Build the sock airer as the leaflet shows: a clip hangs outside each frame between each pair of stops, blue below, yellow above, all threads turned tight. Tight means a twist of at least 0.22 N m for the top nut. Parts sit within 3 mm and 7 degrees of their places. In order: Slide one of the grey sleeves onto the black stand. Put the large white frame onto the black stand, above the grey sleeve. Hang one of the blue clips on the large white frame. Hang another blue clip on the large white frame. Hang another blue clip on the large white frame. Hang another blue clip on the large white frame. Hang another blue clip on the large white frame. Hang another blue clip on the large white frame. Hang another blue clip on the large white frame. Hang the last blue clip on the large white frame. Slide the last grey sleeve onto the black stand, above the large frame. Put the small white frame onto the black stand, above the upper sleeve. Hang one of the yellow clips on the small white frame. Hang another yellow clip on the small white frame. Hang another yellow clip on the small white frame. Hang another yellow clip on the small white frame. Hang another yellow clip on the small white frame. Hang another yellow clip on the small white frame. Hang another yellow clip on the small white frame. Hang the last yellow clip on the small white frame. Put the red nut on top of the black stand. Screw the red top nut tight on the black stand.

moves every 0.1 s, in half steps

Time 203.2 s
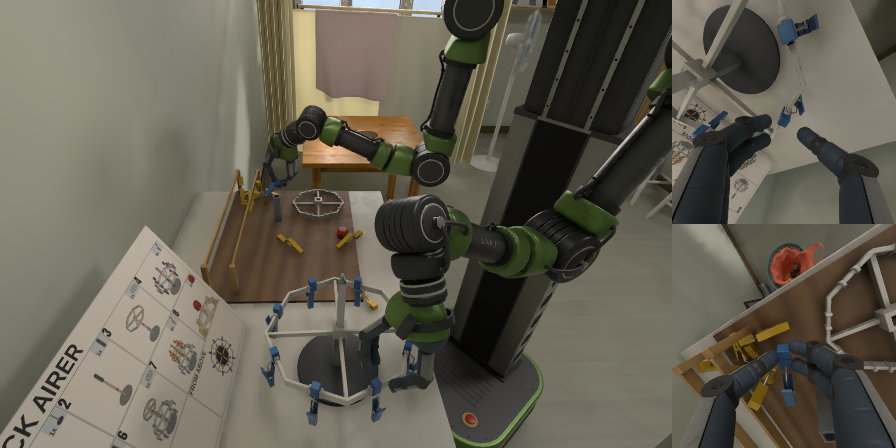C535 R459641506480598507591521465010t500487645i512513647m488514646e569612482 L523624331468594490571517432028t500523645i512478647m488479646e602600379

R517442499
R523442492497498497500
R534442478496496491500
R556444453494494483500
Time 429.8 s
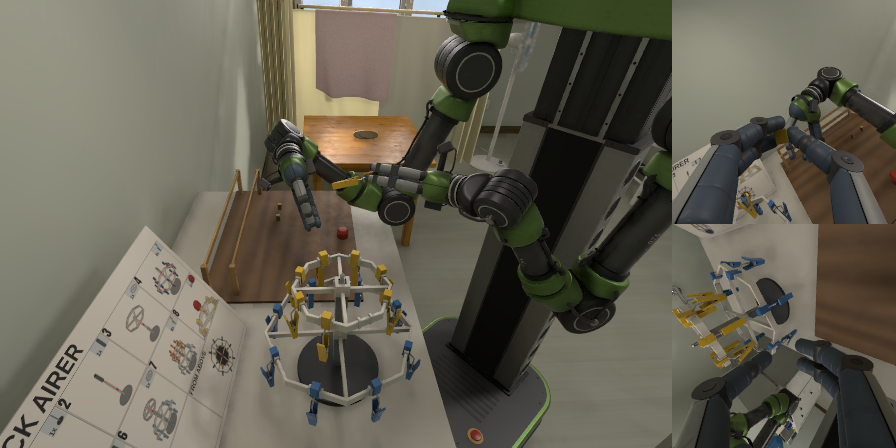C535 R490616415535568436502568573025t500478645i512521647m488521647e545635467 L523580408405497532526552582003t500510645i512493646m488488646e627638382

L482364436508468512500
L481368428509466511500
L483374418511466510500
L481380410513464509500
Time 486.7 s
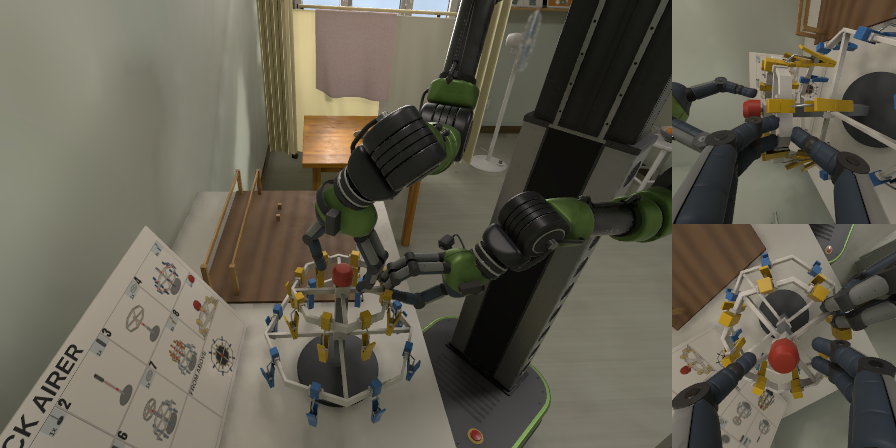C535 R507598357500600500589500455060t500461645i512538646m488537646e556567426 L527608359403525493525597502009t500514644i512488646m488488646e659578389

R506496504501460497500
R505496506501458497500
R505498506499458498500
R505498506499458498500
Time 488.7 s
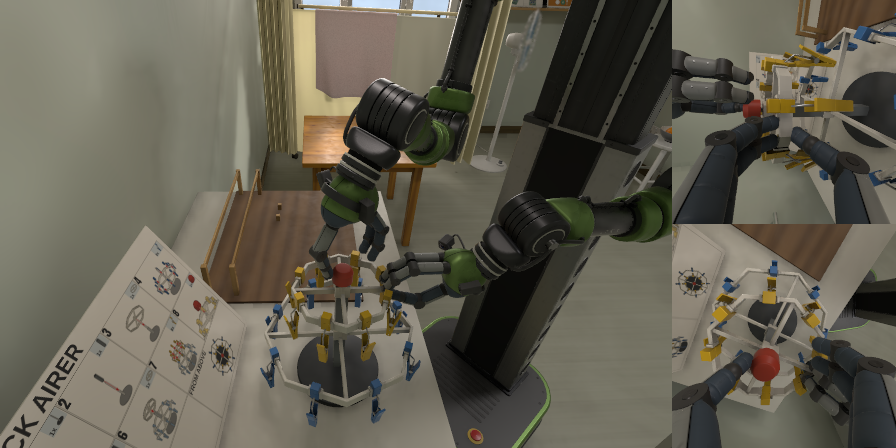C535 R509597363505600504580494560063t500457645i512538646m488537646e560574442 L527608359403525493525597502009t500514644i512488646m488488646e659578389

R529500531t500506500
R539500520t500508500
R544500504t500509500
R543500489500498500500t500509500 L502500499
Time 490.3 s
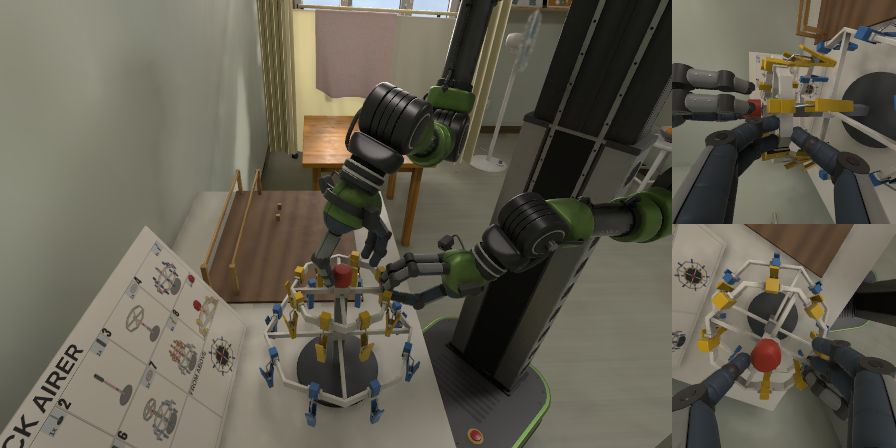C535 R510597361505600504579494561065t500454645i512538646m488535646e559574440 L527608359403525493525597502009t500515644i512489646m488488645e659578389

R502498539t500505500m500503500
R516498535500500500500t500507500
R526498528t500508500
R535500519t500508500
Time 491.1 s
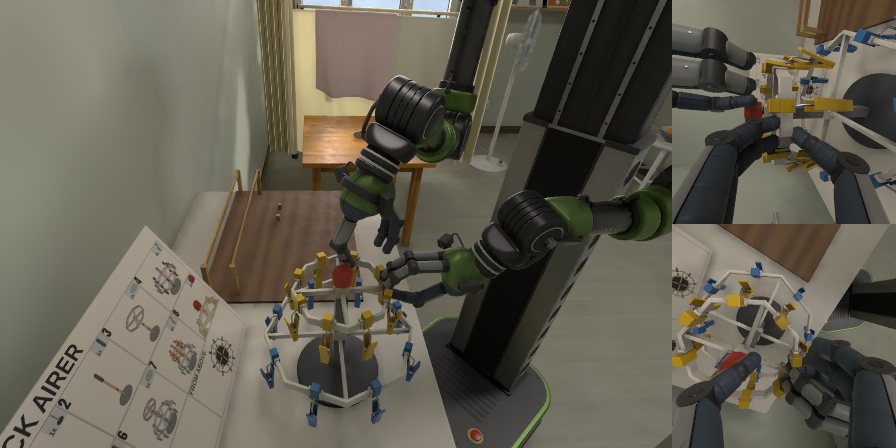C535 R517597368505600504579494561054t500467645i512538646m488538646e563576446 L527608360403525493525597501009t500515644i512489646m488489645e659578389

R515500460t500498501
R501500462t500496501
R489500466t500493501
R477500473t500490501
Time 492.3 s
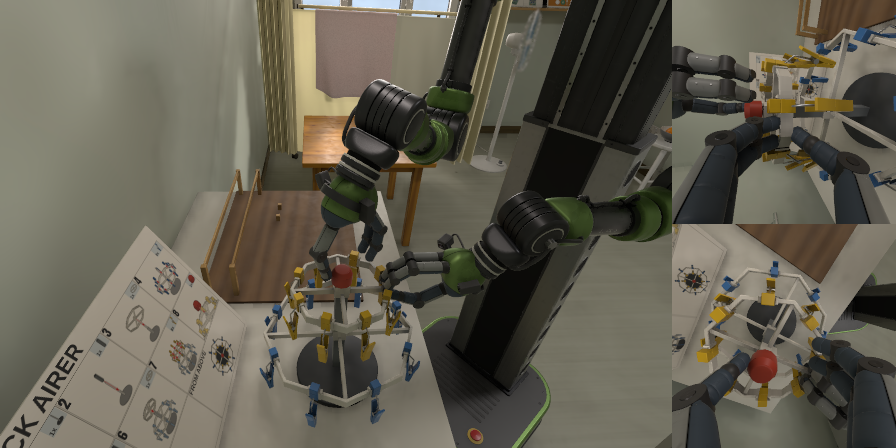C535 R509597364504600504578494563066t500454646i512538646m488535646e560575443 L527608359403525493525597502009t500515645i512489646m488489645e659578389

R524498529t500508500
R535500519t500509500 Lt500480491i500517493m500515494
R543500509t500510500
R545500493t500510499
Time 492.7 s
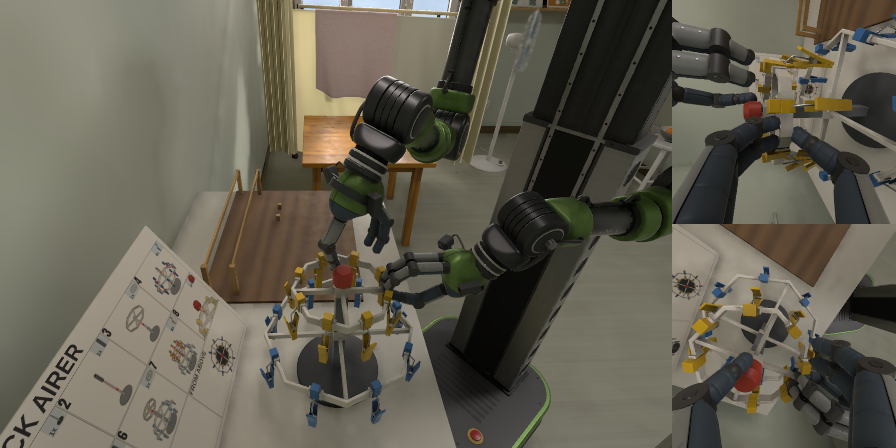C535 R513597369504600504578494562061t500460646i512538646m488538646e562576447 L527608359404525493525597502009t500515645i512488646m488489645e659578389

R540498478t500507499
R528498465500496500500t500502500
R518500461t500498500
R503500463t500496501
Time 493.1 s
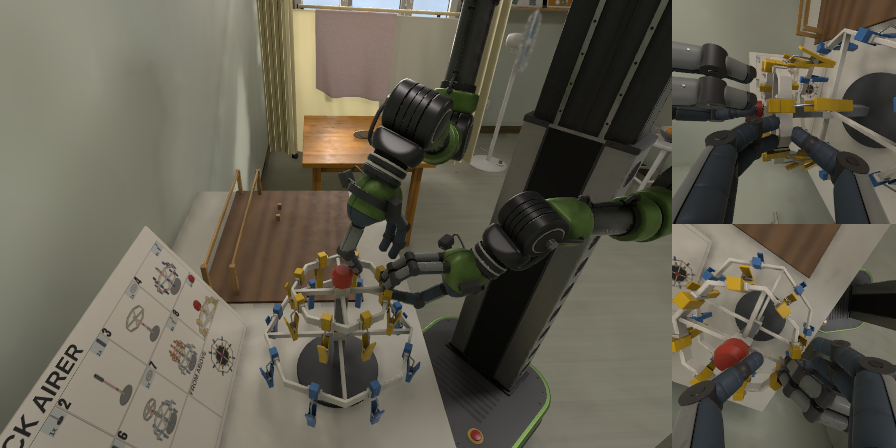C535 R519597364504600504578494563051t500469644i512538646m488538646e563576444 L527608359403525493525597502009t500515644i512488646m488488646e659578389

R489500466t500493501
R484500474t500491501
Rt500489501
R490500493t500487501m500495500
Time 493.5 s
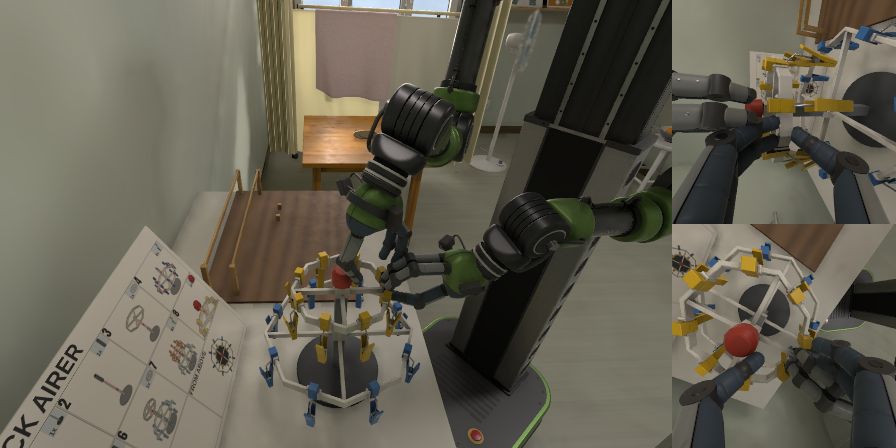C535 R518597360505600505577493564054t500470644i512538646m488543647e562574441 L527608359403525493525597502009t500515645i512488646m488488646e659578389

Rt500486501m500492500
Rt500487501m500491500
Rm500489500
Rm500487499
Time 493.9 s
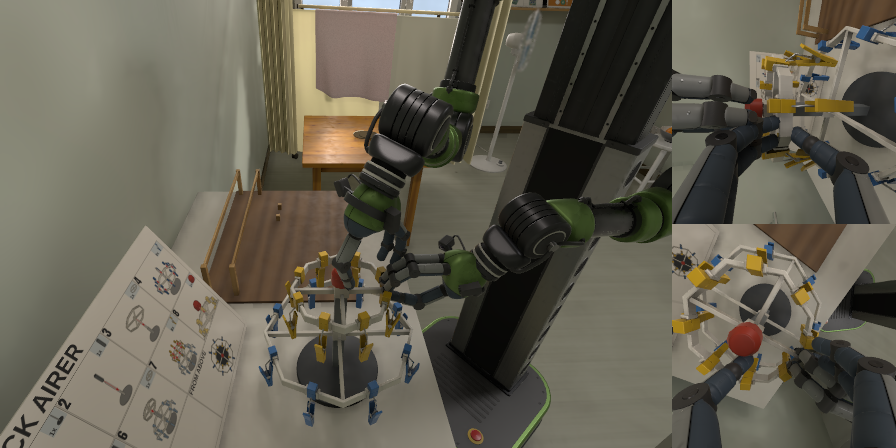C535 R517598359505600505576494564067t500457646i512538646m488545647e561574440 L527608358403525493525597502009t500514644i512488646m488488646e659578389

Rm500486499
Rt500499500m500485499
Rt500501500m500484499
Rt500503500m500483499
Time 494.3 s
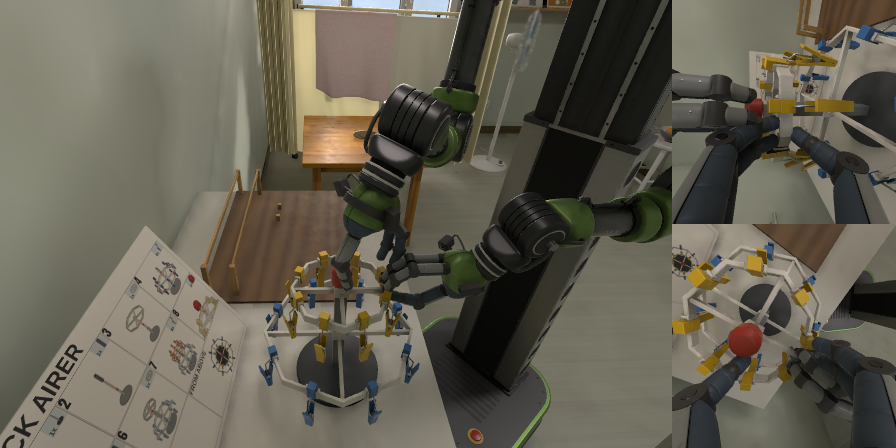C535 R517598359505600505576493564069t500455646i512538646m488544647e561574440 L527608358403525493525597502009t500514645i512488646m488488646e659578389

Rt500504500m500482499
Rt500504500m500481498
Rt500505500m500480498
Rt500505500m500479498
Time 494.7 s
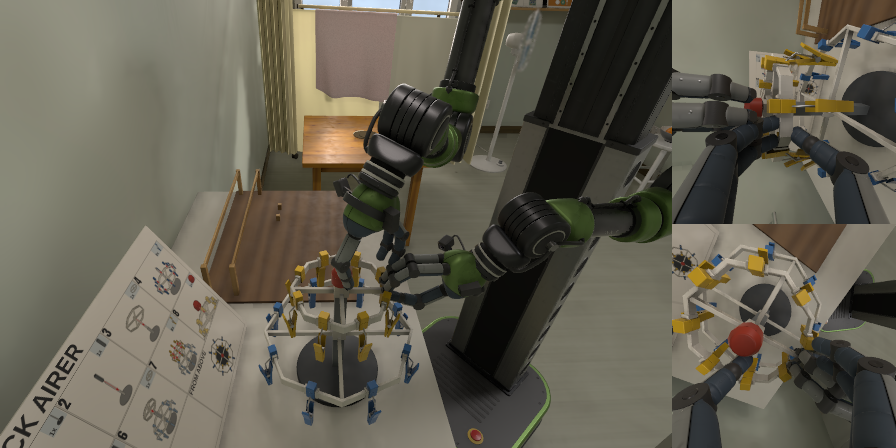C535 R517598359505600505576493564067t500457646i512538646m488543647e561574440 L527608358404525493525597502009t500514645i512488646m488488646e658579389

Rt500506499m500478497
Rt500506499m500478497
Rt500506499m500477497
Rt500506500 L503498507497502499500
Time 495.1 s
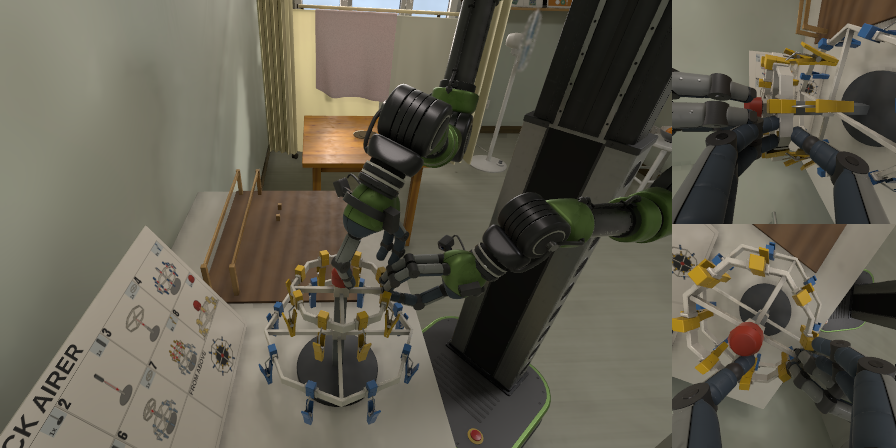C535 R517598359505600505576493564063t500460645i512538646m488542647e561574440 L527608358404525493525597503009t500515645i512489646m488488646e658579389

Rm500476496
Rm500476496
Rm500476496
Rm500475496
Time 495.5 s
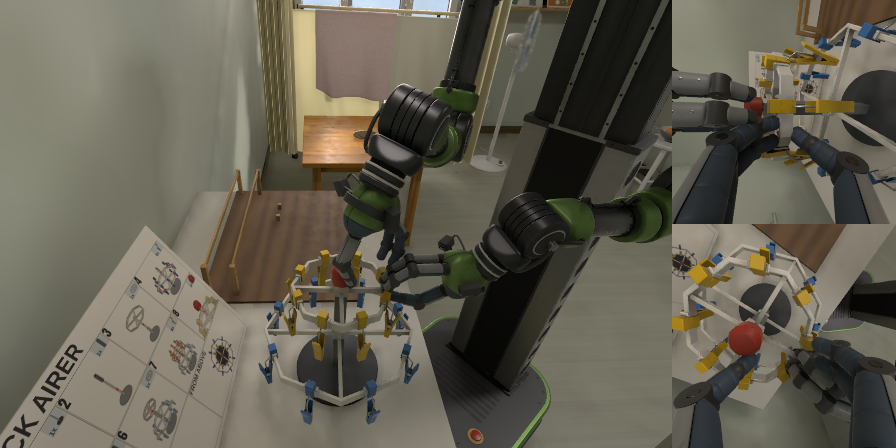C535 R517598359505600505576493564061t500462646i512538646m488541647e561574440 L527608358404526493526597502009t500515645i512489646m488488646e658579389

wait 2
Rm500475495
R498498496t500502500m500475495
R502500490496504502500m500474495 L505500511497498499500
R499500483496506502500t500501500 L504500514497494499500
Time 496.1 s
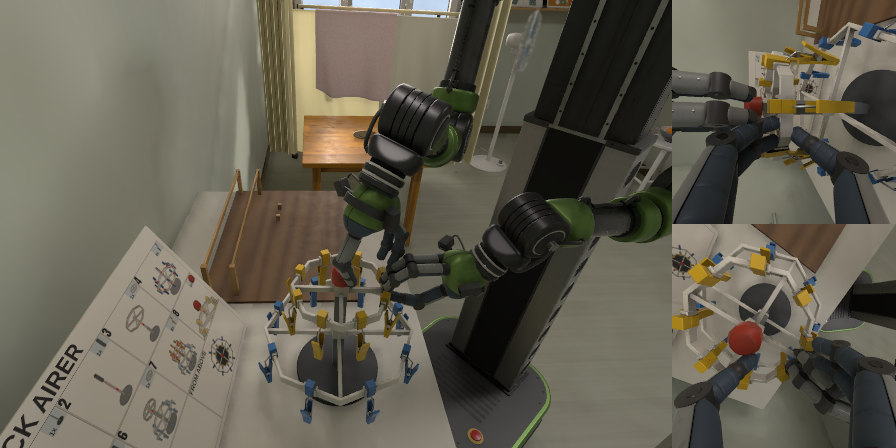C535 R517598359505600505576493564059t500462646i512538646m488540646e561574440 L527608358404526493526597502009t500515645i512489646m488488646e658579389

R488500479 L505498515498494501500
R475498478 L503498516498496501500t500480490i500516493m500516493
R465498481t500499499m500471494 L503498516497498499500
R458498490m500466494 L504498514
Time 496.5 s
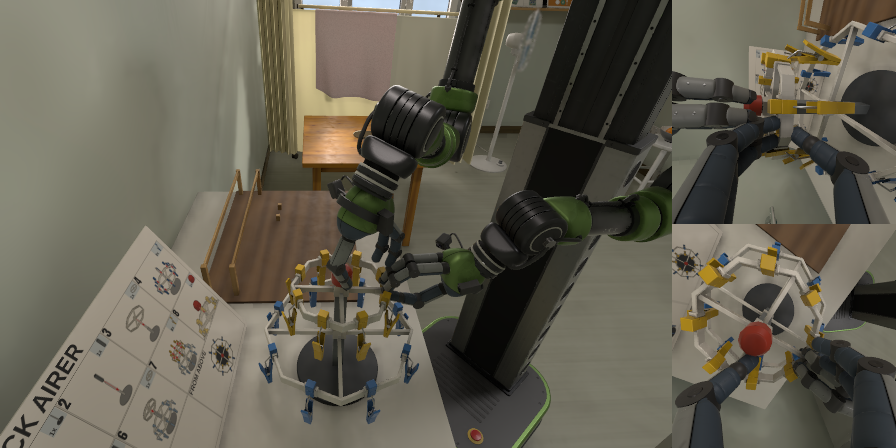C535 R515598358505600505576493565061t500464646i512538646m488546647e560573438 L527608358404526490525597505009t500515645i512489646m488488646e659579388

R460500503t500498500m500464494
R465502516497506503500m500500501 L502500505496500500500
R474504511493504508500m500519504
R483504501492496510500t500499500m500522504
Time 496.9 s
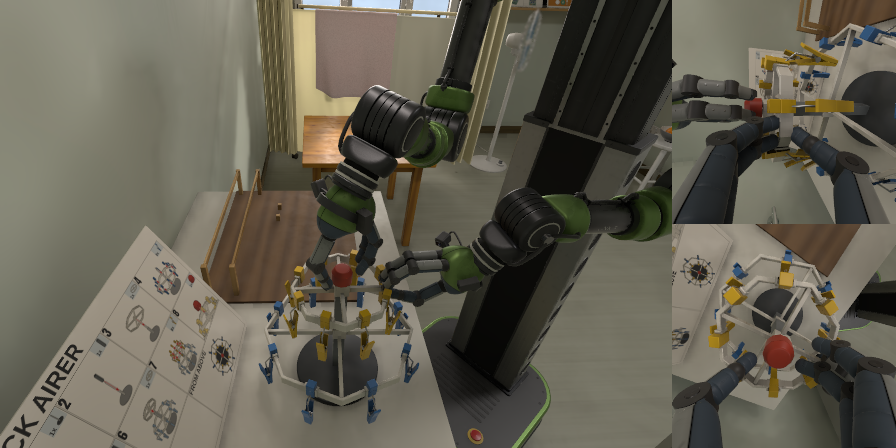C535 R507598358504600502578496563052t500461645i512538646m488523645e558573438 L527608360404526489525597503009t500515645i512488646m488488646e659578388

R492504497493478510500
R497500497496468506500m500507501
R500500500499474503500
hold
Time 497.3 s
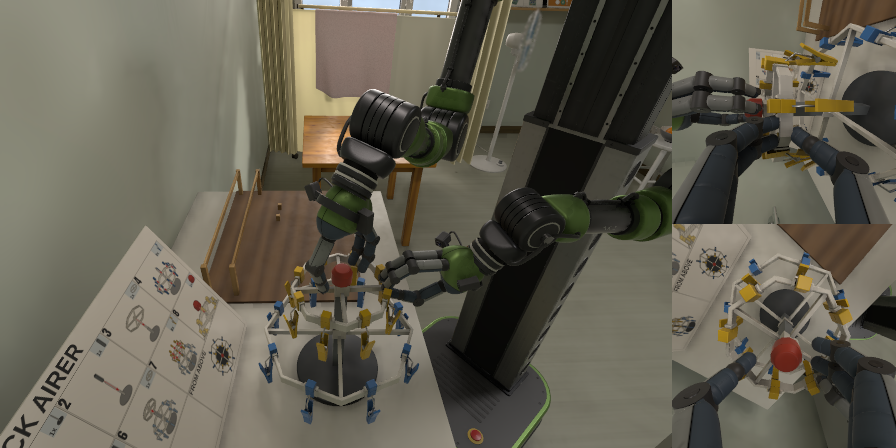C535 R506599357499600500568501573060t500461645i512538646m488537647e558574441 L527608360404525489525597503009t500514644i512488646m488488646e659578388

hold
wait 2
Rt500505500i500495500m500495500
hold
Rt500505500i500495500m500495500
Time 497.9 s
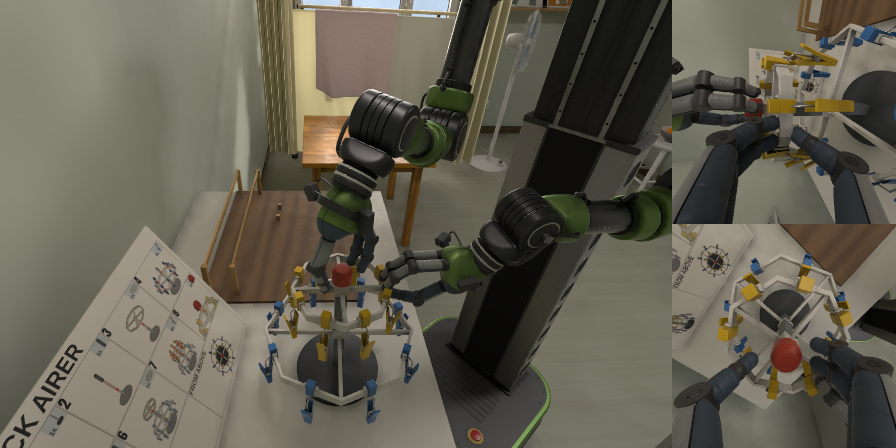C535 R506599357499600500567501574054t500464645i512535646m488535647e558574441 L527608360404525489525597503009t500514644i512488646m488488646e659578388

Rt500505500i500495500m500495500
Rt500505500i500495500m500495500
Rt500505500i500495500m500495500
Rt500505500i500495500m500495500
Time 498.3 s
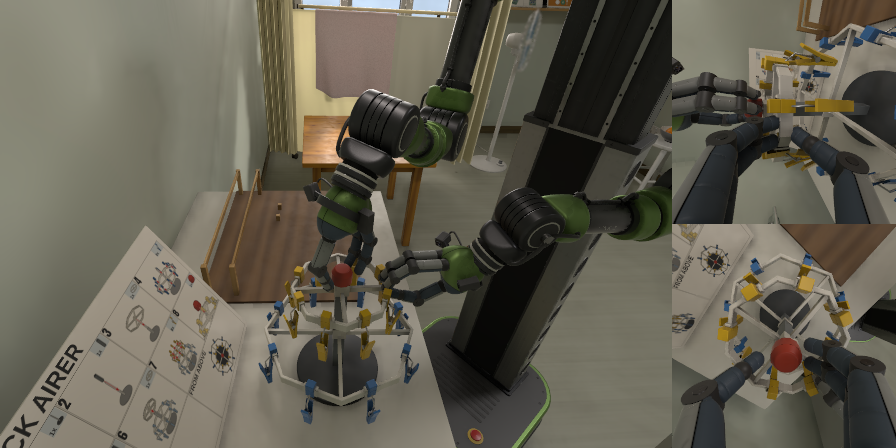C535 R506599357499600500567501574043t500470645i512530647m488529647e558574441 L527608360404525489525597503009t500514644i512488646m488488646e659578388

Rt500505500i500495500m500494500 Li500517492
Rt500505500i500495500m500494500
Rt500505500i500495500m500494500
Rt500504500i500495500m500494500
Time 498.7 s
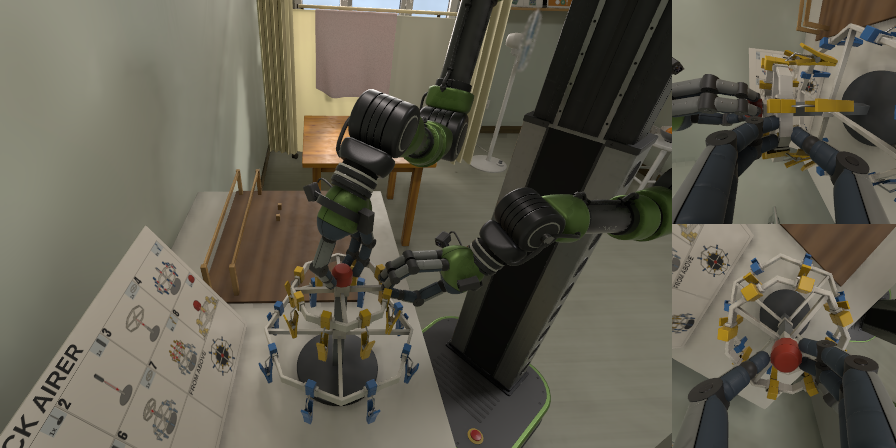C535 R506599357499600500567501574029t500476645i512523647m488523647e558574441 L527608360404525489525597503009t500514644i512488646m488488646e659578388

Rt500504500i500495500m500499500
Rt500504500i500499500
Rt500505498i500496499m500493498
Rt500513495i500490497m500487496
Rt500515494i500487496m500484495
Ri500487496
Rt500515495
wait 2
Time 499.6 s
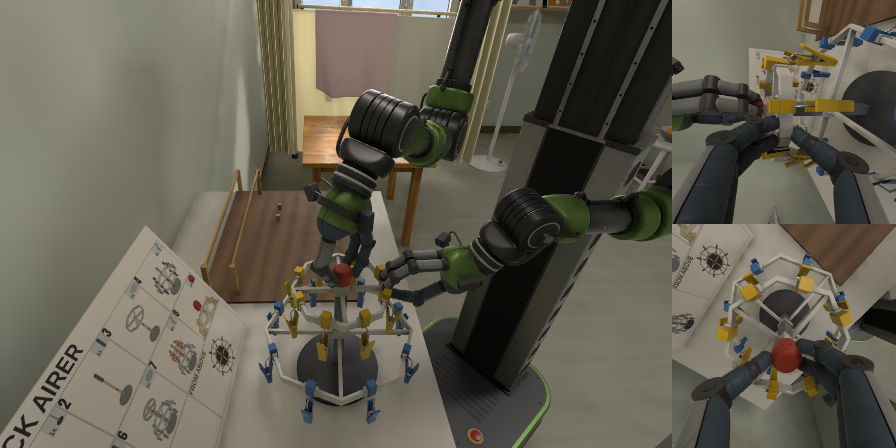C535 R506599357500600500567500574024t500479645i512521646m488521647e558574441 L527608360404525489525597503009t500514644i512488646m488488646e659578388

hold
hold
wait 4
R501498502498510501500
R501498502500544500500
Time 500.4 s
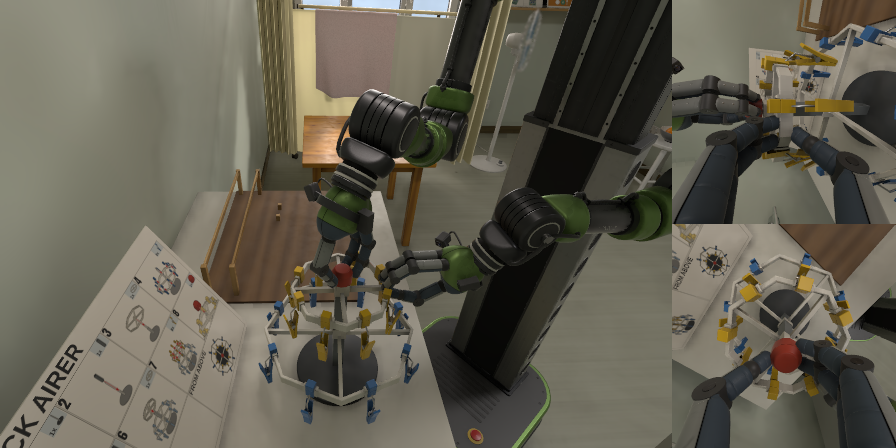C535 R506599357499600500570501572024t500480645i512521646m488521647e559574441 L527608360404525489525597503009t500514644i512488646m488488646e659578388

R503498501500580500500
R503498501500604500500
R503498501498612501500t500515494i500487496m500485495
R503498501501616502500t500518493i500486495m500483494
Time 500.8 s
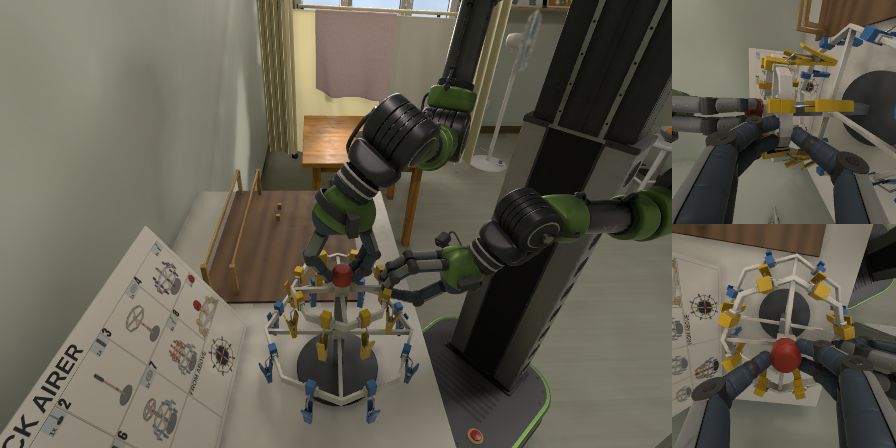C535 R506599358500600499598500520024t500479645i512520646m488520647e559572436 L527608360404525489525597503009t500514644i512488646m488488646e659578388

R502498499501616502500t500520491i500484494m500482493
R504498498501616502500t500522491i500483494m500481493
R504498498501602502500
R504498498501568502500
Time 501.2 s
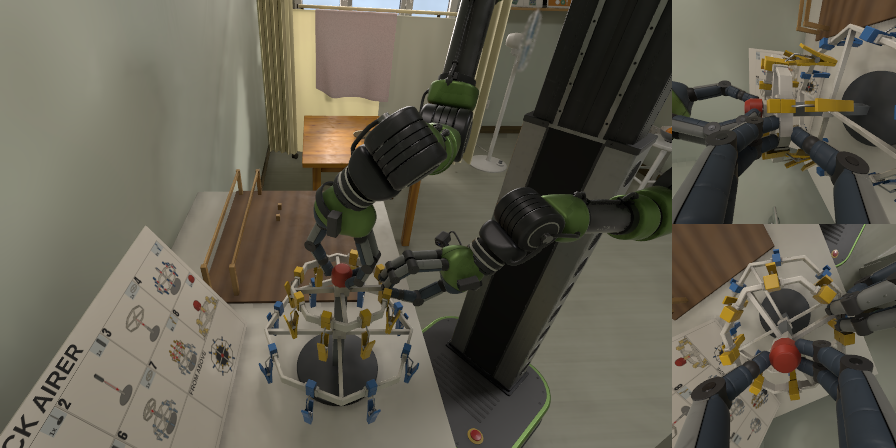C535 R506599358499600500592501461023t500479645i512520646m488520647e556568427 L527608360404525489525597503009t500514644i512488646m488488646e659578388

R504496498502534499500
hold
Li500518491m500515494
hold
hold
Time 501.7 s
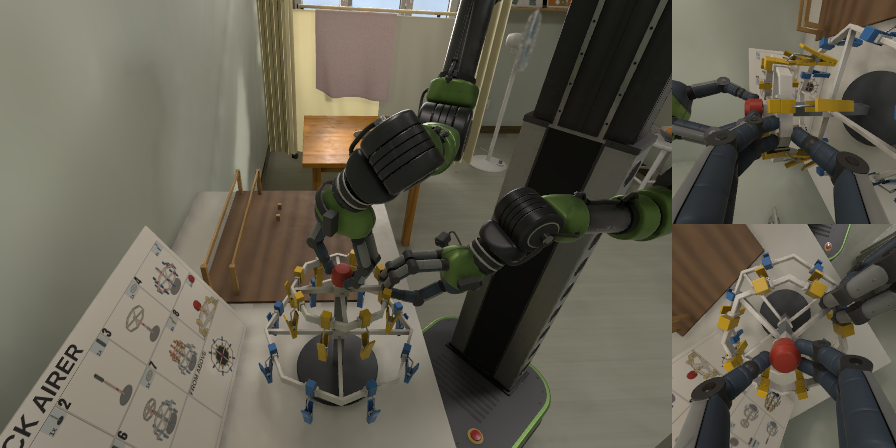C535 R506599358499600501585501448023t500479645i512520646m488520647e555566424 L527608360404525489525597503009t500514644i512488646m488488646e660578388

hold
hold
hold
hold
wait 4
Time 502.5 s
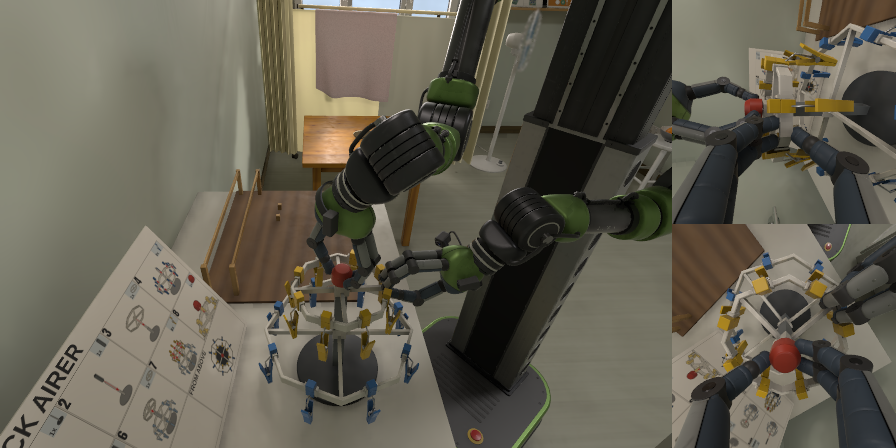C535 R506599358499600501585501448023t500479645i512520646m488520647e555566424 L527608360404525489525597503009t500514644i512488646m488488646e660578388

hold
hold
hold
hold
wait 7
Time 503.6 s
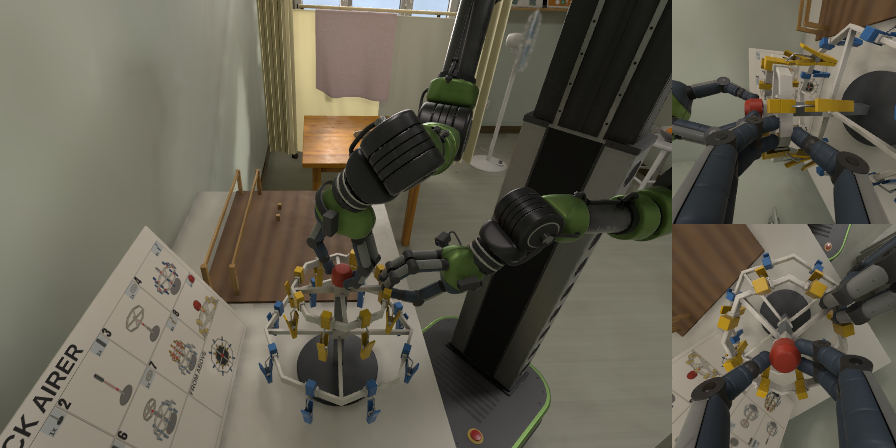C535 R506599358499600501585501448023t500479645i512520646m488520647e555566424 L527608360404525489525597503009t500514644i512488646m488488646e660578388

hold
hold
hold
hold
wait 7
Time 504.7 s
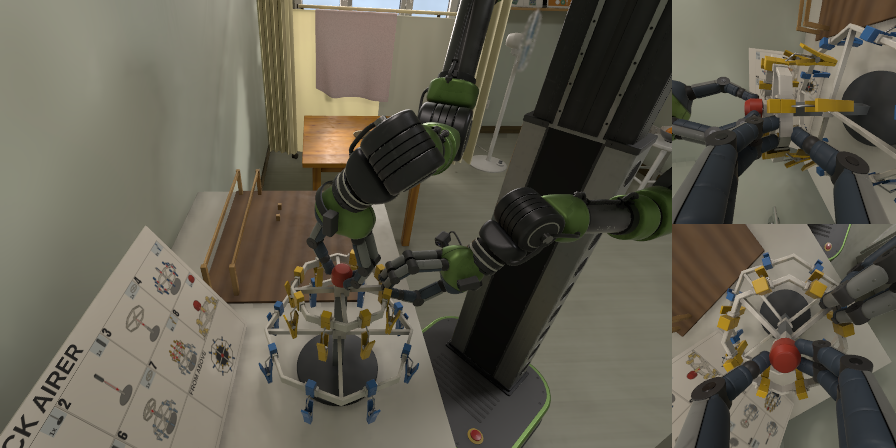C535 R506599358499600501585501448023t500479645i512520646m488520647e555566424 L527608360404525489525597503009t500514644i512488646m488488646e660578388

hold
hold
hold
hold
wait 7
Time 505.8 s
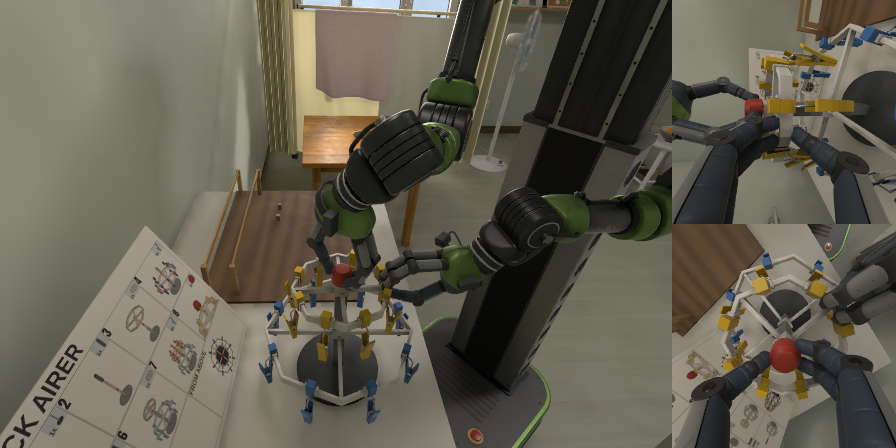C535 R506599358499600501585501448023t500479645i512520646m488520647e555566424 L527608360404525489525597503009t500514644i512488646m488488646e660578388

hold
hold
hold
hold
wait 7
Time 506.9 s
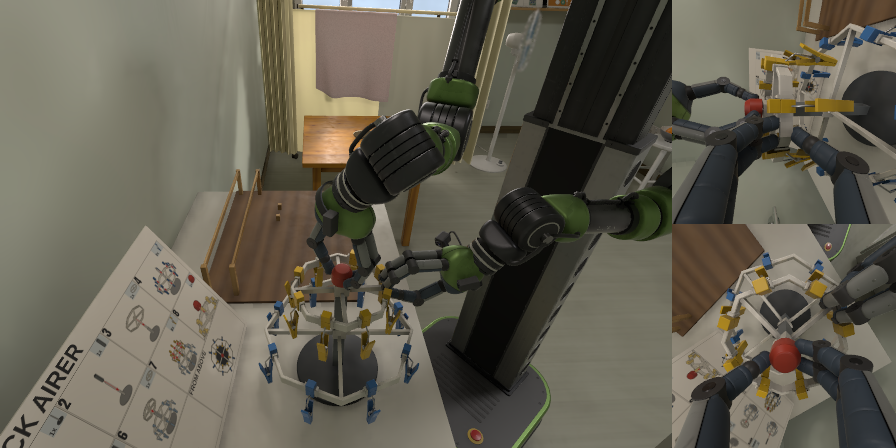C535 R506599358499600501585501448023t500479645i512520646m488520647e555566424 L527608360404525489525597503009t500514644i512488646m488488646e660578388

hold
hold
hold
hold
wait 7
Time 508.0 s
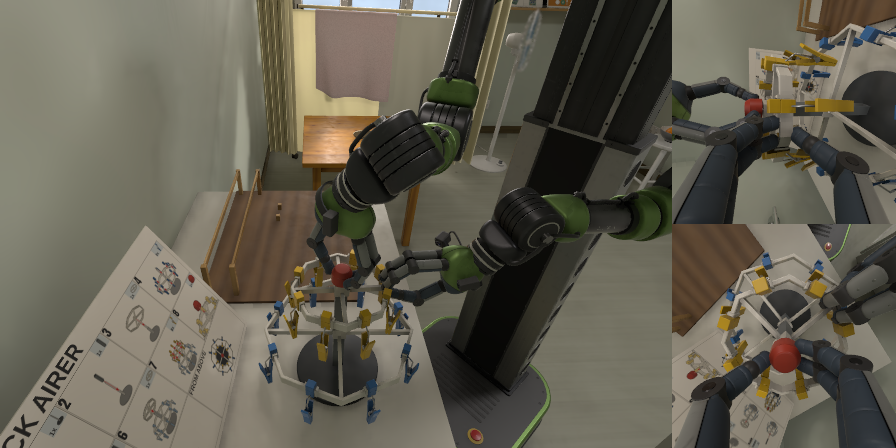C535 R506599358499600501585501448023t500479645i512520646m488520647e555566424 L527608360404525489525597503009t500514644i512488646m488488646e660578388

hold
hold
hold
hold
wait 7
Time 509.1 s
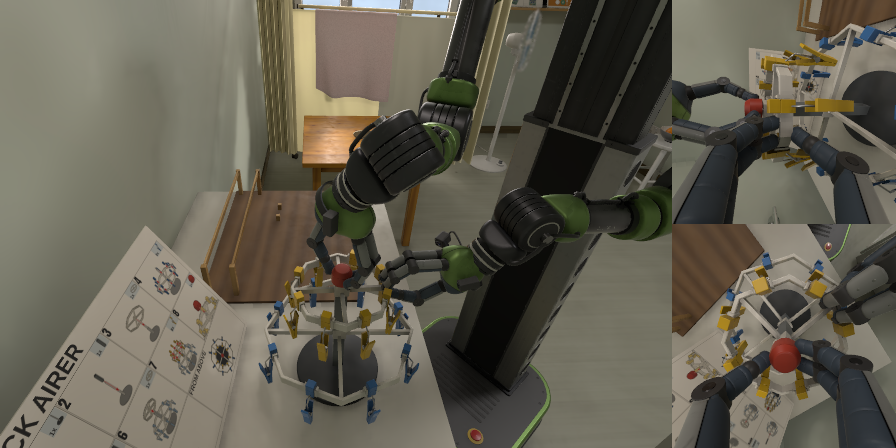C535 R506599358499600501585501448023t500479645i512520646m488520647e555566424 L527608360404525489525597503009t500514644i512488646m488488646e660578388

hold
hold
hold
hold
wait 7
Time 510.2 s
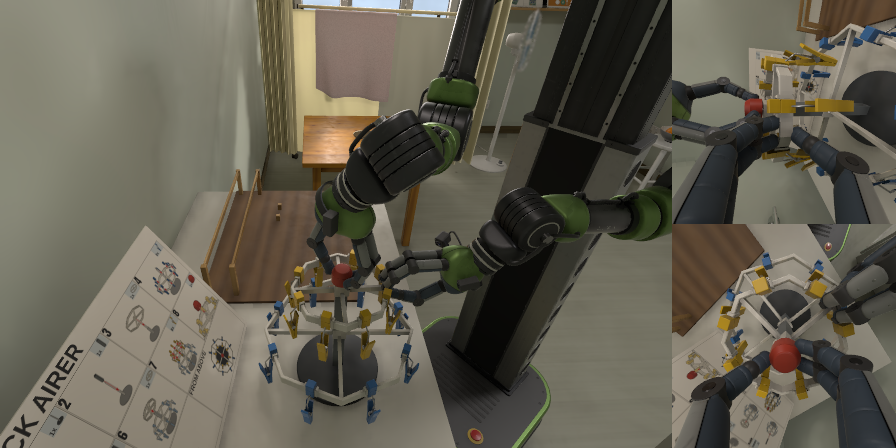C535 R506599358499600501585501448023t500479645i512520646m488520647e555566424 L527608360404525489525597503009t500514644i512488646m488488646e660578388

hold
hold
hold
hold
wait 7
